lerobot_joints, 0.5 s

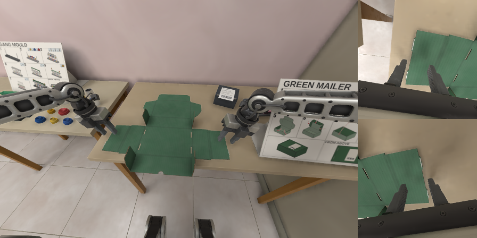R joints 92 51 -111 107 -87 61 -124, 419 -181 37, 0 21 -98, -3 -98 -21, 45. L joints 74 68 -87 96 -86 74 -156, 433 331 38, 0 -20 -98, -3 -98 20, 45. Torso joints 382. Base. Head 3 46. Camera 121 4 457, 70 4 -72, 5 -100 0
{"right_j1.pos": 92.2, "right_j2.pos": 50.7, "right_j3.pos": -111.1, "right_j4.pos": 107.2, "right_j5.pos": -87.4, "right_j6.pos": 61.1, "right_j7.pos": -124.4, "right_grip.pos": 41, "left_j1.pos": 74.1, "left_j2.pos": 67.7, "left_j3.pos": -87.2, "left_j4.pos": 95.5, "left_j5.pos": -86.3, "left_j6.pos": 73.5, "left_j7.pos": -155.8, "left_grip.pos": 41, "t1.pos": 382.1, "forward.pos": 0.0, "left.pos": 0.0, "turn_left.pos": 0.0, "pan.pos": 2.9, "tilt.pos": 45.8}

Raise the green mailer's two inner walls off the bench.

{"right_j1.pos": 90.5, "right_j2.pos": 43.7, "right_j3.pos": -113.3, "right_j4.pos": 104.8, "right_j5.pos": -93.0, "right_j6.pos": 62.8, "right_j7.pos": -117.5, "right_grip.pos": 41, "left_j1.pos": 72.9, "left_j2.pos": 63.8, "left_j3.pos": -89.9, "left_j4.pos": 97.2, "left_j5.pos": -95.2, "left_j6.pos": 73.2, "left_j7.pos": -148.0, "left_grip.pos": 42, "t1.pos": 382.1, "forward.pos": 0.0, "left.pos": 0.0, "turn_left.pos": 0.0, "pan.pos": 3.0, "tilt.pos": 45.7}
